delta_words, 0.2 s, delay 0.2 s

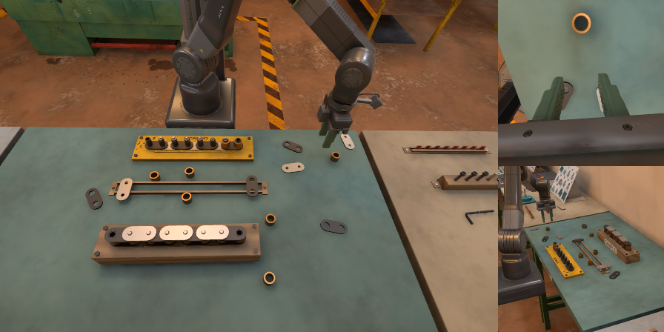R 254 531 508, -1 100 0, 3 0 -100, 39. Base. Camera 626, 4 80 60, 100 -5 0

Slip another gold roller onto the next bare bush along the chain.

R right 59 down 21 near 4 tipaway 0 B500500500
